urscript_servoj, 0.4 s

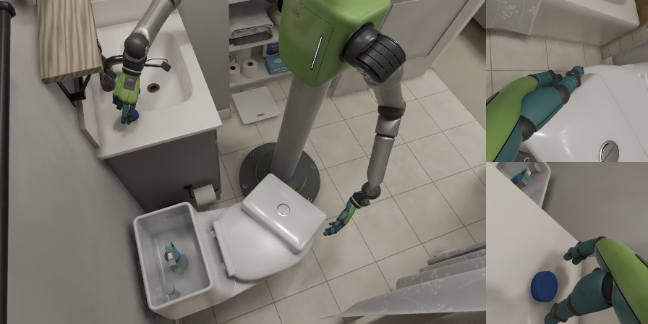R joints 70 53 -76 91 68 -47 -20, 655 -261 512, 32 -23 -92, 60 80 1, 82, tips 15 0 126, 24 96 126, 7 99 125, -10 40 66, -22 39 59. L joints -36 9 30 76 102 -35 6, 213 415 144, 67 -63 -39, -35 -73 58, 17, tips 69 -87 86, 30 -116 117, 6 -123 124, -19 -117 118, -43 -99 102. Camera 759 495 1364, -31 -36 -88, -79 61 3
servoj([1.2252, 0.9176, -1.3179, 1.5876, 1.1820, -0.8116, -0.3479]) # right
rq_move(36) # right
set_thumb([0.015, 0.000, 0.126]) # right
set_index([0.024, 0.096, 0.126]) # right
set_middle([0.007, 0.099, 0.125]) # right
set_ring([-0.010, 0.040, 0.066]) # right
set_little([-0.022, 0.039, 0.059]) # right
servoj([-0.6335, 0.1511, 0.5225, 1.3285, 1.7773, -0.6115, 0.0998]) # left
rq_move(209) # left
set_thumb([0.069, -0.087, 0.086]) # left
set_index([0.030, -0.116, 0.117]) # left
set_middle([0.006, -0.123, 0.124]) # left
set_ring([-0.019, -0.117, 0.118]) # left
set_little([-0.043, -0.099, 0.102]) # left

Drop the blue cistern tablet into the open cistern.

servoj([1.1758, 0.8975, -1.3266, 1.5408, 1.1603, -0.7533, -0.3666]) # right
rq_move(45) # right
set_thumb([0.015, -0.001, 0.124]) # right
set_index([0.024, 0.092, 0.125]) # right
set_middle([0.006, 0.092, 0.125]) # right
set_ring([-0.010, 0.040, 0.067]) # right
set_little([-0.022, 0.040, 0.059]) # right
set_middle([0.005, -0.123, 0.124]) # left
